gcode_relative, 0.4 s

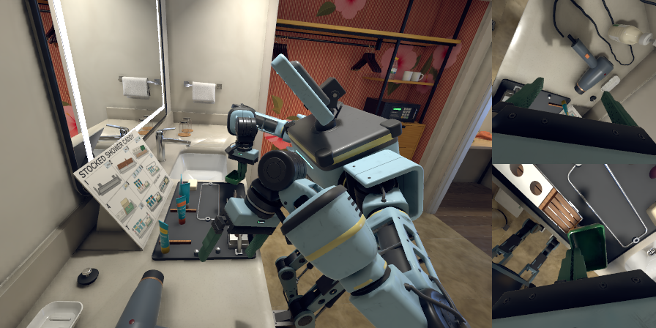R 368 -108 138, 0 -1 -100, 83 -56 0, 2. L 461 357 207, 41 0 -91, 85 37 38, 110. Base. Camera 509 704 567, -17 -90 -41, -99 15 8

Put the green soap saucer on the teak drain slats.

T1 G91 G1 X-4.6 Y52.7 Z-24.3 A0.0 B0.3 C24.7 S0.3
